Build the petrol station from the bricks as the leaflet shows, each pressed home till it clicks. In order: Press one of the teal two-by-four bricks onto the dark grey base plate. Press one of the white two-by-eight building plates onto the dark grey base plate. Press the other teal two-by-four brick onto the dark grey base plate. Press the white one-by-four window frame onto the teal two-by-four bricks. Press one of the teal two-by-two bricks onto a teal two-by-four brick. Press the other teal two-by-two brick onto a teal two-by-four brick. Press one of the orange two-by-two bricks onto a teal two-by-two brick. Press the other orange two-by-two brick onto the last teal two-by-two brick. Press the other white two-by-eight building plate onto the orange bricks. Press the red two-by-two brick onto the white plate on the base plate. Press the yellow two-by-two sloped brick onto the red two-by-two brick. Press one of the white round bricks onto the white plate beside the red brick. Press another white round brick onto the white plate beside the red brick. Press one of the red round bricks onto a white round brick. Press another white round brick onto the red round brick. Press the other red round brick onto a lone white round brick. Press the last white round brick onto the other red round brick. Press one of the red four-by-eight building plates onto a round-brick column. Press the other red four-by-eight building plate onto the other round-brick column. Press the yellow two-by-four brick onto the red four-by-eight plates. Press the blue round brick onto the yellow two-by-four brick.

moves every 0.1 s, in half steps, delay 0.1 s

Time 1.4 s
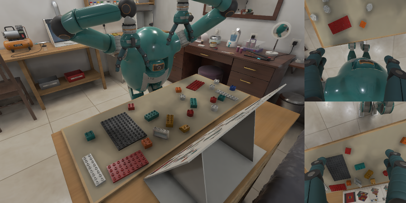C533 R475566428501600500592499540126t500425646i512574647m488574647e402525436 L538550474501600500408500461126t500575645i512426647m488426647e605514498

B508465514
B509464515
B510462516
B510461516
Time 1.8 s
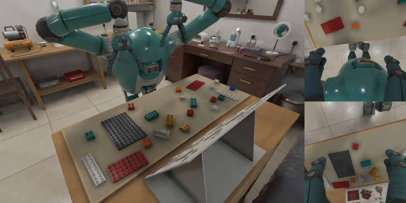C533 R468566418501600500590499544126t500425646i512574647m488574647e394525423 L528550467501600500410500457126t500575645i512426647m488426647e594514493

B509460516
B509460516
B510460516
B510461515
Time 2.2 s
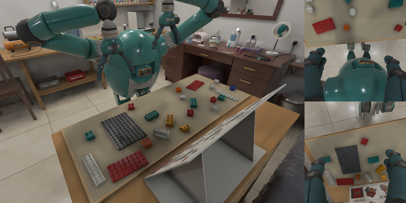C533 R459566406501600500588499548126t500425646i512574647m488574647e386525408 L517550458501600500412501452126t500575645i512426647m488426647e582514488

B509462515
B509462515
B509463515
B509464515
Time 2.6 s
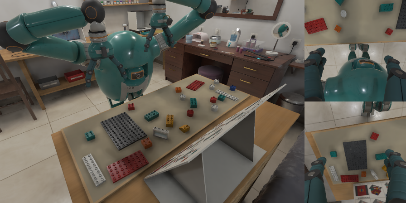C533 R452566394501600500585499552126t500425646i512574647m488574647e378525392 L507550449501600500414501448126t500575645i512426647m488426647e571514481

B509466514
B508468513
B507470512
B506472511
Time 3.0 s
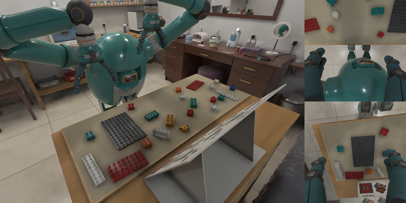C533 R446566383501600500583499556126t500425646i512574647m488574647e372525378 L499550440501600500417501445126t500575645i512426647m488426647e561514475

B506474510
B506477509
B505480509
B504483507
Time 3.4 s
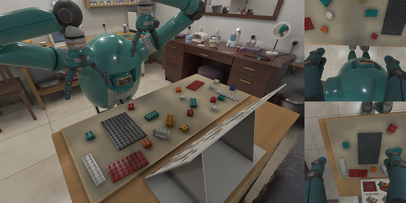C533 R441566374501600500581499558126t500425646i512574647m488574647e368525368 L492550433501600500418501442126t500575645i512426647m488426647e553514470

B503486506
B503489504
B502493503
B501496502
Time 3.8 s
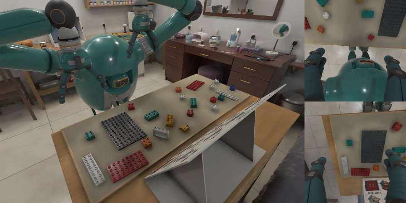C533 R439566370501600501580499560126t500425646i512574647m488574647e366525361 L489550429501600500419501441126t500575645i512426647m488426647e549514468

hold
hold
hold
hold
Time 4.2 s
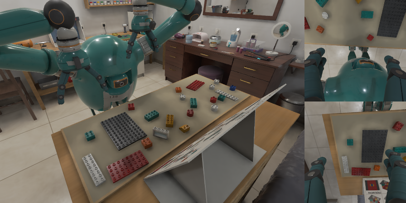C533 R439566369501600500580499560126t500425646i512574647m488574647e366525360 L489550429501600500420501440126t500575645i512426647m488426647e549514467

R507500503500496500500t500502500i500498500m500498500 L508500499500502500500t500497500i500503500m500503500
R515500506500488500500t500511500i500489500m500489500 L518500497500506500500t500489500i500511500m500511500
R528500512500478500500t500512500i500488500m500488500 L535500493500514500500t500488500i500512500m500512500
R543500518500468500500t500510499i500489499m500489499 L551500489500520500500t500490500i500511500m500511500
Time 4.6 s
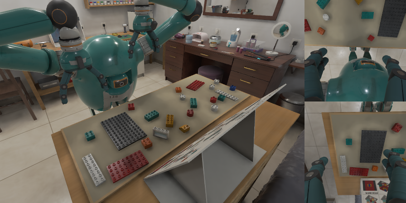C533 R441566370501600501576499565117t500432646i512566647m488566647e367525360 L491550428501600500418501443117t500568646i512434647m488434647e550514468

R558500524502454502500t500507499i500490499m500490499 L563500489500522498500t500492500i500511500m500511500
R571500528502444502500t500506500i500489500m500489500 L569502488500524498500t500494500i500511500m500511500e525518531
R581500533502436500500t500506500i500488500m500488500 L573508488500526498500t500494500i500511500m500511500e521514537
R588502536502432500500t500506500i500488500m500488500 L573518488500528498500t500494500i500511500m500511500e523520535
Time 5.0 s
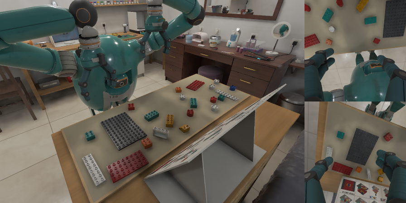C533 R454566375500600502549499587094t500442646i512553647m488553647e380521357 L505550426501600500409501458093t500558646i512447647m488447647e555519472

R590514538502430500500t500508500i500488500m500488500 L573538486500528498500t500493500i500511500m500511500e523522537
R592530537502430498500t500508500i500488500m500488500 L573556486500526498500t500492500i500511500m500511500e525528537
R590558538502430498500t500509500i500488500m500488500 L571580488500526498500t500491500i500512500m500512500e531546532
R590580538502430500500t500509500i500495500m500495500 L571598488500528498500t500491500i500505500m500505500e532556530
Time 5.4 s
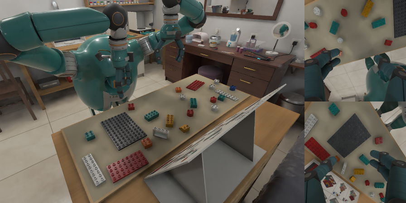C533 R473571384499600502499498600071t500451646i512539647m488539647e401520356 L521560423502600500403502477072t500549646i512460647m488460647e560524480

R584596535502434500500t500509500i500495500m500495500 L573606486500528498500t500491500i500505500m500505500e529554532
R575602532502440498500t500509500 L571608486500526498500t500492500i500504500m500504500
R560598526502450498500t500502500 L571610488500526498500t500498500i500501500m500501500
R547586520500460498500t500511498i500490498m500490498 L569606488498526498500t500493499i500508499m500508499
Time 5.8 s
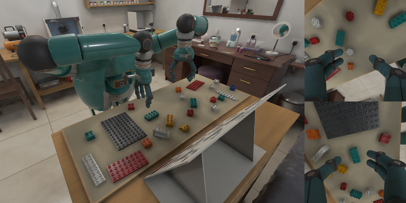C533 R491592391498600503453496588054t500461646i512533647m488533647e423530356 L536583420503600500400503497055t500539646i512466647m488466647e566536486

R532564514500474498500t500505500i500499500m500499500e537530505 L565592489498524500500t500496500i500501500m500501500
R520540509502484500500t500502500i500500501m500500501 L557572490500522500500t500495500
R508518503t500500501i500504501m500504501 L541548492500516498500i500498500m500498500
L523532495500510498500
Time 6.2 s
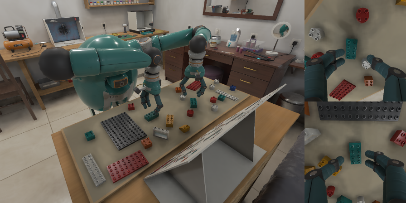C533 R497604394497600503438496578047t500466645i512530647m488530647e432537357 L550601418503600500401503514049t500534646i512468647m488468647e569545490

L510514499
L502502500
hold
hold
R500514502t500505500i500495500m500495500 L500500500
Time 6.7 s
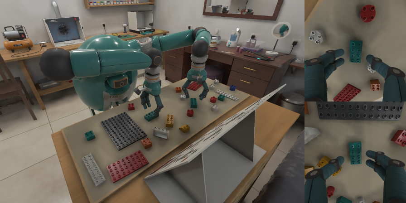C533 R497604394497600503438496579048t500467646i512532647m488532647e432538357 L552604417503600499401503517048t500533646i512468647m488468647e569547490

R499530506498500498500
R499536504t500505500i500495500m500495500
R500532500t500506500i500495500m500495500
R500522500t500506500i500495500m500495500
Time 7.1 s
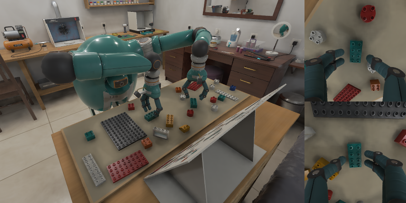C533 R497609394498600502438497579039t500471646i512527647m488527647e433540356 L552604417503600499401503517048t500533646i512468647m488468647e569547490

Rt500506500i500495500m500495500
R500500500t500506500i500495500m500495500
R500494500t500501500i500499500m500499500
R500476498500498500500t500511496i500492497m500492497
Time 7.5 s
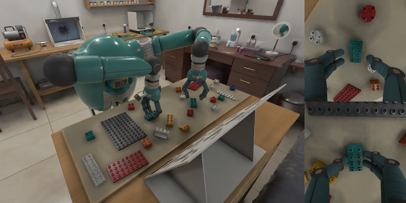C533 R497612394498600502438497579029t500477646i512523647m488523647e434541356 L552604417503600499401503517048t500533646i512468647m488468647e569547490

R497456496500492500500t500522491i500483494m500483494
R488452490500476500500t500529486i500478491m500478491
R479460483500458500500
R466478473500444502500i500477491m500477491
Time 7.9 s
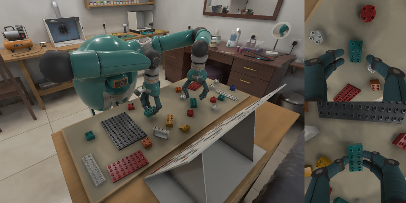C533 R496604393498600502432497573026t500479645i512522646m488522646e431538356 L552604417503600499401503517048t500533646i512468647m488468647e569547490

R454494462500438502500
R442500448500438502500
R429500439500438502500e419506473
R422500434500438502500e408508475
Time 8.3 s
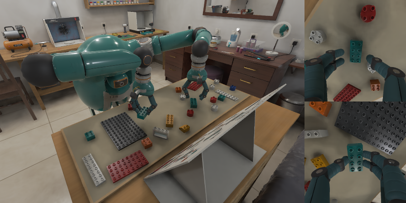C533 R486601385497600501407497537025t500479645i512522646m488522646e421540351 L552604417503600499401503517048t500533646i512468647m488468647e569547490

R417502431500436502500e400508480
R424502436500436502500
R434500445500436500500
R447500455500436500500
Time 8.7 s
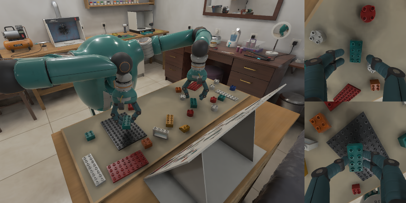C533 R470602371497600499400497492025t500479645i512522646m488522646e401541347 L552604417503600499401503517048t500533646i512468647m488468647e569547490

R458502463500438502500
R472512476500450502500
R484520486500464502500
R493516495500480502500
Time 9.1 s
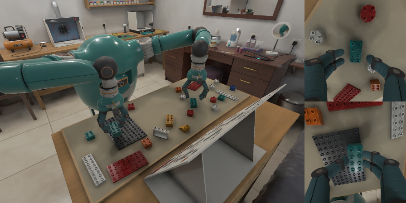C533 R460603363497600498413497451025t500479645i512522646m488522646e389544347 L552604417503600499401503517048t500533646i512468647m488468647e569547490

hold
hold
hold
R500514502500500498500
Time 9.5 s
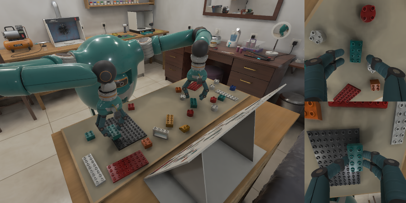C533 R459605362497600498418496443025t500479645i512522646m488522646e388545347 L552604417503600499401503517048t500533646i512468647m488468647e569547490

R502526502499500496500
R502526500
R502516500
R500514500
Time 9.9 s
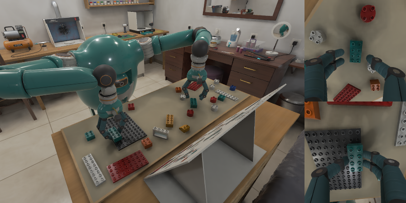C533 R460608362499600498418498443025t500479645i512522646m488522646e388547346 L552604417503600499401503517048t500533646i512468647m488468647e569547490

R500516500
R498524500
R498528500502500500500
R498528498
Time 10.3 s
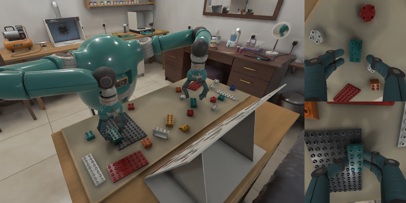C533 R460610362499600497418498443025t500480645i512522646m488522646e388547346 L552604418503600499401503517048t500533646i512468647m488468647e569547490

hold
hold
R500514500t500514495i500488497m500488497e500498500
R500506500t500501500i500499500m500499500
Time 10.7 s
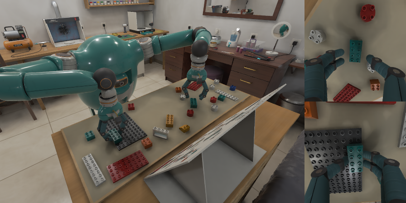C533 R460611362500600497418498443025t500480644i512522646m488522646e387548346 L552604418503600499401503517048t500533646i512468647m488468647e569547490

R500502500t500499500i500501500m500501500
R500496500t500498500i500502500m500502500
R500476500t500497500i500503500m500503500
R500456500t500493500i500506500m500506500
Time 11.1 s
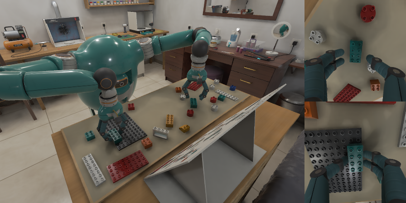C533 R460610362499600498418498443030t500477645i512524646m488524646e388547346 L552604417503600499401503517048t500533646i512468647m488468647e569547490

R500452500t500493500i500505500m500505500
R500460500
R500478500
hold
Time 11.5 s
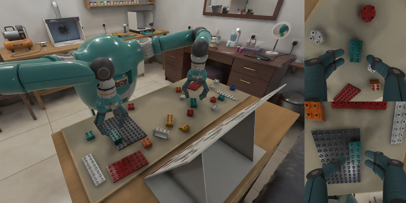C533 R460601362499600498418498443042t500470645i512529646m488529646e387544347 L552604417503600499401503517048t500533646i512468647m488468647e569547490

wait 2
Rt500493503i500507502m500507502
Rt500483505i500520504m500519504
Rt500466503i500535502m500535502
Rt500464498i500535499m500535499
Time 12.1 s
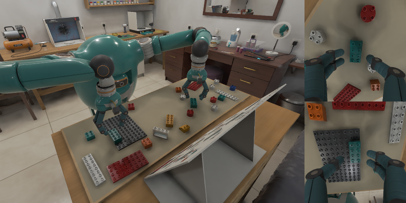C533 R460600362499600498418498443058t500462648i512537649m488537649e387543347 L552604417503600499401503517048t500533646i512468647m488468647e569547490

Rt500474496i500524497m500524497
Rt500486496i500513497m500513497
Ri500505498
hold
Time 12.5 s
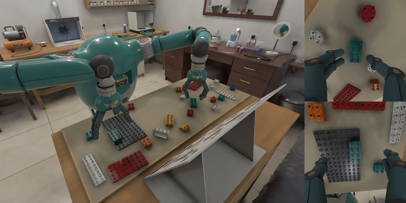C533 R460600362499600498418498443126t500427646i512572648m488571648e387543347 L552604417503600499401503517048t500533646i512468647m488468647e569547490

R500500498t500504499i500497499m500497499
R497500492t500512500i500489500m500488500
R494500483t500512500i500489500
R489500467500498500500t500511500i500489500m500490500
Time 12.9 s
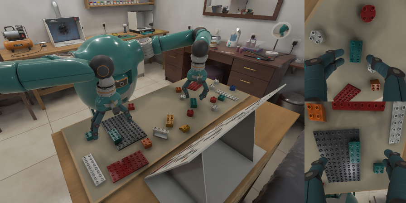C533 R460600362499600498418498443121t500430646i512569647m488568647e387543347 L552604417503600499401503517048t500533646i512468647m488468647e569547490

R483500450t500507499i500490499m500490499
R476500431502498500500t500506500i500490500m500490500
R470500417502496500500t500505500i500489500m500489500
R467500412502496500500t500506500i500488498m500489498e469502506
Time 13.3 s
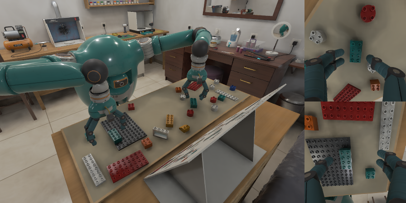C533 R456600351499600499418499442095t500442645i512555647m488555647e382544348 L552604417503600499401503517048t500533646i512468647m488468647e569547490

R470500413500496500500t500507500i500489495m500489495e477500505
R475504425500496500500t500508500i500488489m500488489e486506502
R479512440t500509499i500487486m500487486e488506502
R486524460500498500500t500509495i500490489m500490489
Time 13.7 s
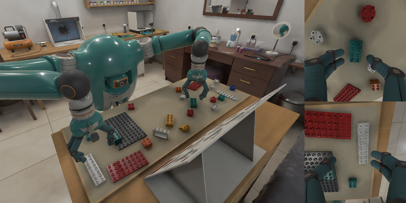C533 R450601333500600500420500440073t500450646i512539641m488540642e377545348 L552604417503600499401503517048t500533646i512468647m488468647e569547490

R493528477t500509492i500497494m500497494
R497522490t500509488i500498498m500498498
Rt500511491i500498499m500500499
Rt500511499i500493498m500495498
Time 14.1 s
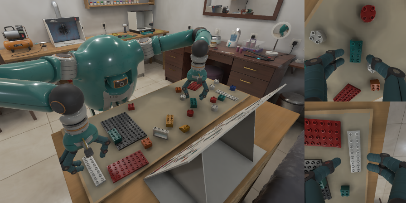C533 R448606327500600500421500439051t500462638i512530631m488531631e376547348 L552604417503600499401503517048t500533646i512468647m488468647e569547490

Rt500499500i500499500m500499500
Rt500499496i500502501
R502504500t500499495i500499501m500497501
R504524499t500502496i500495500m500495500
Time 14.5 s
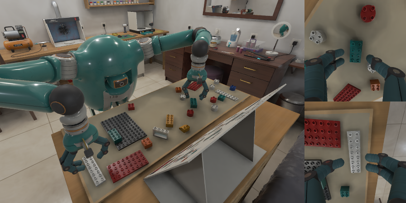C533 R448606327500600500421500439043t500468633i512528630m488529630e376547348 L552604417503600499401503517048t500533646i512468647m488468647e569547490

R506546499t500503499i500495500m500495500
R504552499500498500500t500504500i500495500m500495500
R500546500t500506500i500495500m500495500
R498530500i500495500m500495500
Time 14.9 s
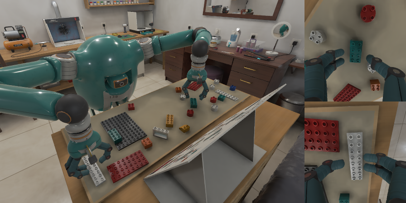C533 R449613327500600500421500439036t500471630i512523630m488524630e377550347 L552604417503600499401503517048t500533646i512468647m488468647e569547490

R500514500t500504500i500495500m500495500
Rt500504500i500495500m500495500
Rt500501499i500499499m500498499
Rt500502498i500498499
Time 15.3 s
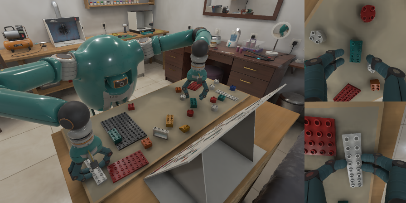C533 R449617327500600500421500438026t500475630i512519631m488519631e377552347 L552604417503600499401503517048t500533646i512468647m488468647e569547490

hold
R502494500
R502484500
R502466502t500503500i500497500m500497500
R503448506t500504499i500496499m500496499
